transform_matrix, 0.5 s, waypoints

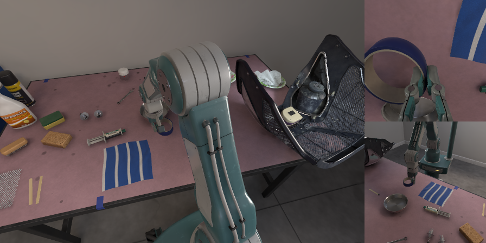R 496 10 888, 0 0 -100, 1 100 0, 3. Camera 12 121 1480, 60 -29 -75, -43 -90 0
matrix: -1.000 0.006 0.000 0.496 0.006 1.000 0.002 0.010 0.000 0.002 -1.000 0.888; gripper: 0.003

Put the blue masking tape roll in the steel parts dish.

matrix: -1.000 0.006 0.003 0.625 0.006 1.000 0.002 0.002 -0.003 0.002 -1.000 0.882; gripper: 0.000
